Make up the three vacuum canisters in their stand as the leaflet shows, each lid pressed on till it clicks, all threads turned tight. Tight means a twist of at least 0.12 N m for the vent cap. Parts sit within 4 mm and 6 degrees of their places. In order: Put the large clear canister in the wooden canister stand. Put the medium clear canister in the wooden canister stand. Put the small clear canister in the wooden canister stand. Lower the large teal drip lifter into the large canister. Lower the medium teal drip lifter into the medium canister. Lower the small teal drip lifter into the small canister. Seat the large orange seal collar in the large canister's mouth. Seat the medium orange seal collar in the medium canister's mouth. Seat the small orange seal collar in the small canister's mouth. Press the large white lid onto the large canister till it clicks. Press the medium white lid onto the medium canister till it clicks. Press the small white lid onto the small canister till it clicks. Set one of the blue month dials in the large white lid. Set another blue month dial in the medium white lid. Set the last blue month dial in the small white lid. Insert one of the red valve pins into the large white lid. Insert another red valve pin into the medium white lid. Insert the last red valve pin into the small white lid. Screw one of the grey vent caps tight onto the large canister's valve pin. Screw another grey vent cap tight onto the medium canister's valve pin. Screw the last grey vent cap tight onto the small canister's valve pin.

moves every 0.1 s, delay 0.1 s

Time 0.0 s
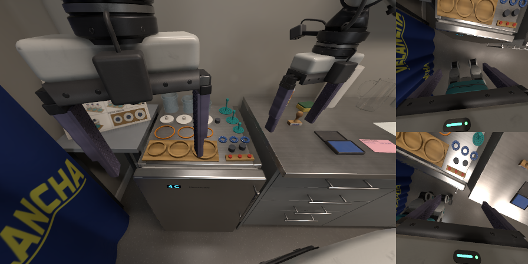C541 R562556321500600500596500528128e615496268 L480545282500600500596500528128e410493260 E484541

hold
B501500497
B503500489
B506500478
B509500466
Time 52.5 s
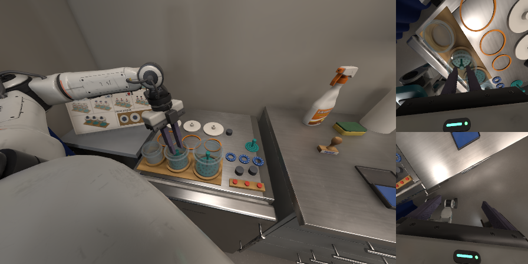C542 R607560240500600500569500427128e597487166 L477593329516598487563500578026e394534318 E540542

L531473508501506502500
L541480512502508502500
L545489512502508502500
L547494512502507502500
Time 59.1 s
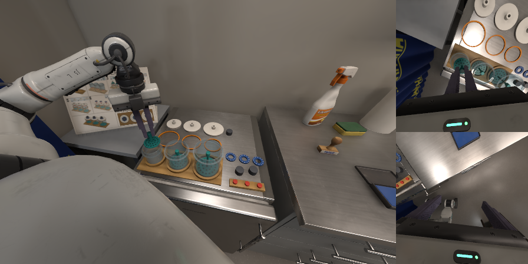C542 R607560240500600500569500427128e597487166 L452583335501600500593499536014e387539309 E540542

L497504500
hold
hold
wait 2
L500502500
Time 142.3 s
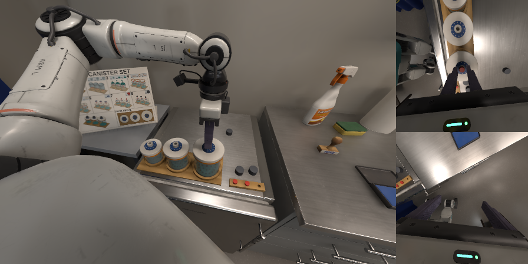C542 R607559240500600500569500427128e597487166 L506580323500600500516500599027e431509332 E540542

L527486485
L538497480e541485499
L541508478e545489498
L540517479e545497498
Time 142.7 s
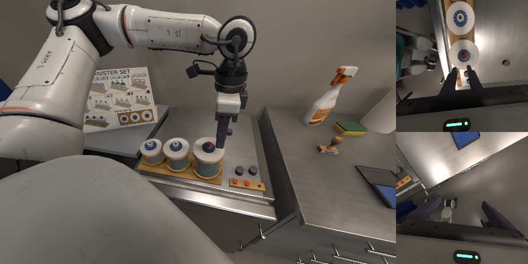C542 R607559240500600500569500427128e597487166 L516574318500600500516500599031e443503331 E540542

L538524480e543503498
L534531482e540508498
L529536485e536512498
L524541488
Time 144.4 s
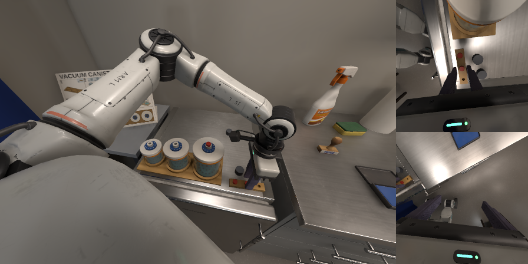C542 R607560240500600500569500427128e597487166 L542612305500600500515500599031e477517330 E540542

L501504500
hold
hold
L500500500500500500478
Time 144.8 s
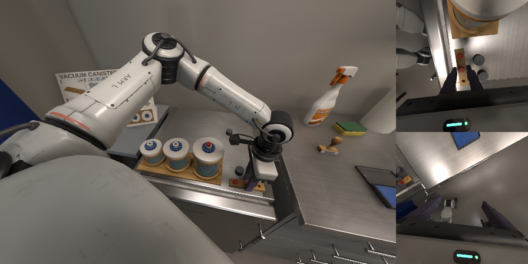C542 R607560240500600500569500427128e597487166 L542614304500600500515500599031e477518330 E540542

hold
hold
hold
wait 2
L500498500
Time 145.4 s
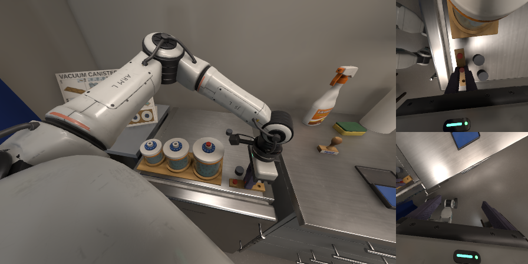C542 R607560240500600500569500427128e597487166 L542614304500600500515500599015e477518330 E540542

L499488500
L499476500
L497464501e490478497
L493456503e485475497
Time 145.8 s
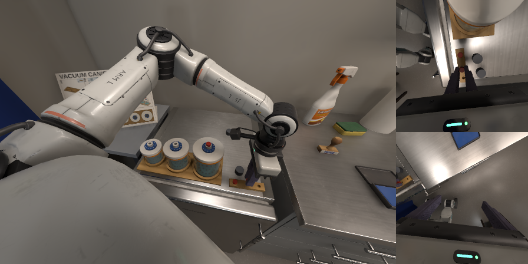C542 R607560240500600500569500427128e597487166 L541607304500600500516500599015e476515330 E540542

L487453505
L481455507
L474460510
L467465512
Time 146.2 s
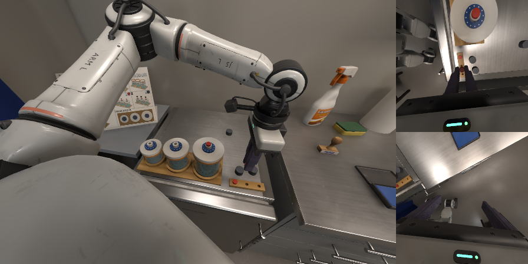C542 R607560240500600500569500427128e597487166 L535586307501600500516500599015e466505330 E540542

L461471515
L458477516
L456484517e452500499
L454488517
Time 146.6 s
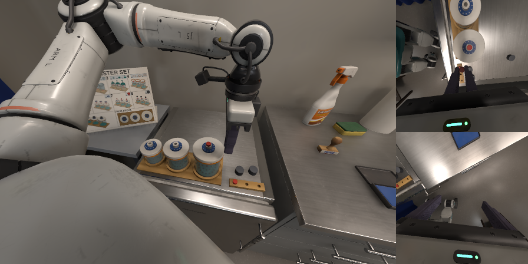C542 R607560240500600500569500427128e597487166 L517574314501600500516500599015e446503331 E540542

L452492518
L452496519
L452499518
L453503518
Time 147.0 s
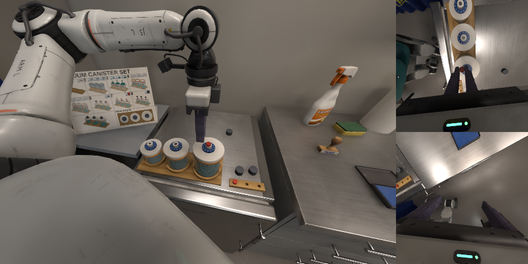C542 R607560240500600500569500427128e597487166 L497571322501600500516500599015e424508329 E540542

L455512517
L460520516
L474525510
L488524505
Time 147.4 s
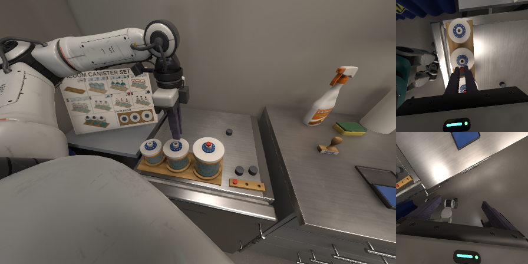C542 R607559240500600500569500427128e597487166 L478577329501600499516500599015e405521324 E540542

L496515502
hold
hold
hold
L500501500
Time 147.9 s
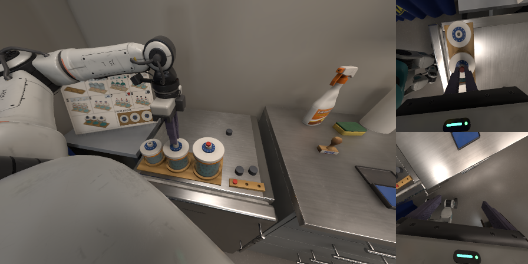C542 R607560240500600500569500427128e597487166 L476582329500600500516500599015e402525323 E540542

L501503500
L501506500
L500508500
L500509500
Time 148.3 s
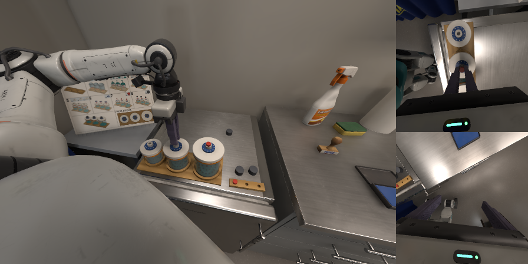C542 R607560240500600500569500427128e597487166 L477585329500600500516500599015e402525323 E540542

L500509500e498499499
L500506500
hold
hold
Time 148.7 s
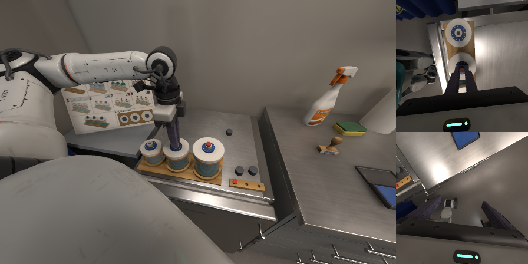C542 R607560240500600500569500427128e597487166 L477587329500600500516500599015e402525323 E540542

hold
L500501500500500500512
hold
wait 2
L501494500
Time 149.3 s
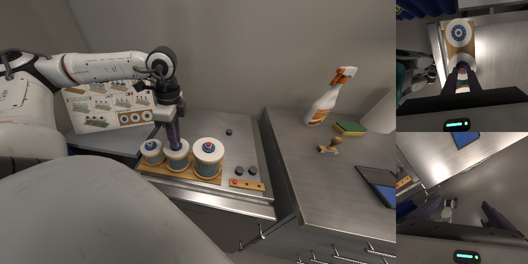C542 R607560240500600500569500427128e597487166 L477587329500600500516500599027e402525323 E540542

L502482499500499499500
L512472495500498498504
L526468490500497497500
L537469485500496497500
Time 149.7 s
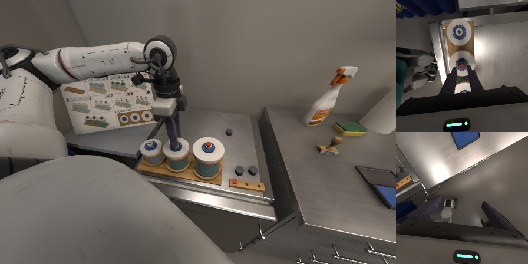C542 R607560240500600500569500427128e597487166 L479580328502600500514500599031e404522324 E540542

L543474482499496497500e535467509
L546482480499496497500
L548489480499495496500
L549497480499495495500
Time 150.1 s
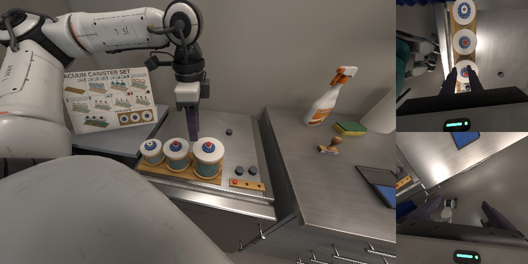C542 R607559240500600500569500427128e597487166 L497569321505600500508500600031e419509328 E540542

L548507480500496496500e541484504
L545518481500496496500e540489503
L540530484500496495500e536498504
L533539487500496495500
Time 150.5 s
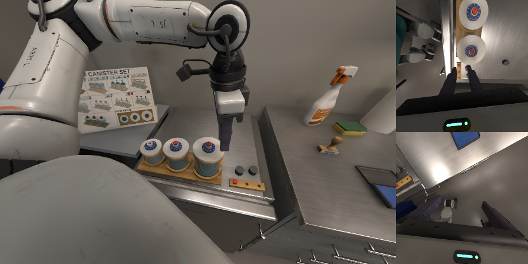C542 R607559240500600500569500427128e597487166 L518571312510599500501500600031e438501330 E540542

L525546490500496495500
L517550494500496495500
L511552497500495495500
L507547498500496496500e512517506
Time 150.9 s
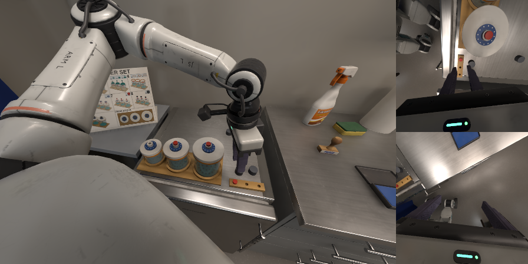C542 R607560240500600500569500427128e597487166 L530590307516599501494500600031e451506333 E540542

L503537499500497497500
L501524499
L500510500
L500502501500500499500
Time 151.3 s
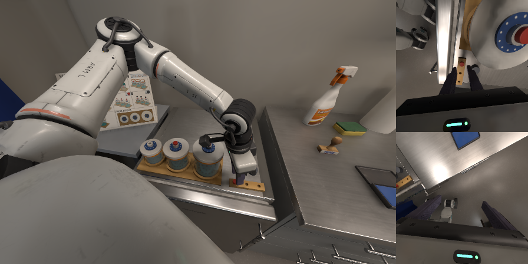C542 R607560240500600500569500427128e597487166 L532607306520598502490500599031e455512334 E540542

hold
hold
L500506500
L500511501
